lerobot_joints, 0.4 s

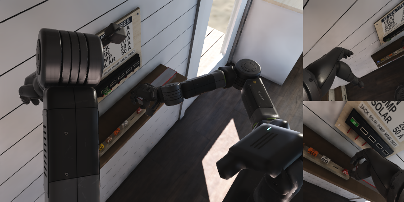R joints 97 53 -90 114 43 -69 70, 565 -204 81, 26 -2 -97, 97 0 26, 21, tips 15 29 125, 24 65 125, 6 65 125, -10 40 66, -21 39 60. L joints 156 23 -99 61 -71 101 -142, 453 150 505, 0 0 -100, -100 0 0, 96, tips 15 12 123, 21 -106 124, 4 -106 125, -13 -107 122, -28 -104 102. Torso joints 237. Base. Camera 127 289 906, 38 -51 -77, -79 -61 1
{"right_j1.pos": 96.9, "right_j2.pos": 52.6, "right_j3.pos": -89.9, "right_j4.pos": 114.3, "right_j5.pos": 43.0, "right_j6.pos": -69.3, "right_j7.pos": 70.2, "right_grip.pos": 22, "right_thumb_x.pos": 15.1, "right_thumb_y.pos": 29.1, "right_thumb_z.pos": 124.5, "right_index_x.pos": 23.8, "right_index_y.pos": 64.7, "right_index_z.pos": 125.4, "right_middle_x.pos": 6.3, "right_middle_y.pos": 64.8, "right_middle_z.pos": 125.2, "right_ring_x.pos": -9.7, "right_ring_y.pos": 40.2, "right_ring_z.pos": 65.8, "right_little_x.pos": -21.0, "right_little_y.pos": 38.8, "right_little_z.pos": 59.8, "left_j1.pos": 156.0, "left_j2.pos": 22.9, "left_j3.pos": -99.0, "left_j4.pos": 60.6, "left_j5.pos": -71.1, "left_j6.pos": 101.1, "left_j7.pos": -142.1, "left_grip.pos": 100, "left_thumb_x.pos": 15.1, "left_thumb_y.pos": 12.0, "left_thumb_z.pos": 123.1, "left_index_x.pos": 21.1, "left_index_y.pos": -105.6, "left_index_z.pos": 124.2, "left_middle_x.pos": 4.0, "left_middle_y.pos": -106.2, "left_middle_z.pos": 125.3, "left_ring_x.pos": -12.5, "left_ring_y.pos": -106.9, "left_ring_z.pos": 121.5, "left_little_x.pos": -28.1, "left_little_y.pos": -104.4, "left_little_z.pos": 102.2, "t1.pos": 236.7, "forward.pos": 0.0, "left.pos": 0.0, "turn_left.pos": 0.0}

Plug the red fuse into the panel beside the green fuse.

{"right_j1.pos": 95.9, "right_j2.pos": 50.2, "right_j3.pos": -89.9, "right_j4.pos": 105.9, "right_j5.pos": 55.0, "right_j6.pos": -69.3, "right_j7.pos": 63.1, "right_grip.pos": 21, "right_thumb_x.pos": 15.0, "right_thumb_y.pos": 29.2, "right_thumb_z.pos": 124.5, "right_index_x.pos": 23.7, "right_index_y.pos": 64.6, "right_index_z.pos": 125.3, "right_middle_x.pos": 6.3, "right_middle_y.pos": 65.7, "right_middle_z.pos": 125.1, "right_ring_x.pos": -9.8, "right_ring_y.pos": 40.2, "right_ring_z.pos": 65.3, "right_little_x.pos": -20.8, "right_little_y.pos": 38.7, "right_little_z.pos": 59.8, "left_j1.pos": 156.1, "left_j2.pos": 22.9, "left_j3.pos": -98.9, "left_j4.pos": 60.6, "left_j5.pos": -71.1, "left_j6.pos": 101.2, "left_j7.pos": -142.1, "left_grip.pos": 100, "left_thumb_x.pos": 15.1, "left_thumb_y.pos": 12.0, "left_thumb_z.pos": 123.1, "left_index_x.pos": 21.1, "left_index_y.pos": -105.6, "left_index_z.pos": 124.2, "left_middle_x.pos": 4.0, "left_middle_y.pos": -106.2, "left_middle_z.pos": 125.3, "left_ring_x.pos": -12.5, "left_ring_y.pos": -106.9, "left_ring_z.pos": 121.5, "left_little_x.pos": -28.1, "left_little_y.pos": -104.4, "left_little_z.pos": 102.2, "t1.pos": 236.7, "forward.pos": 0.1, "left.pos": 0.0, "turn_left.pos": 0.0}
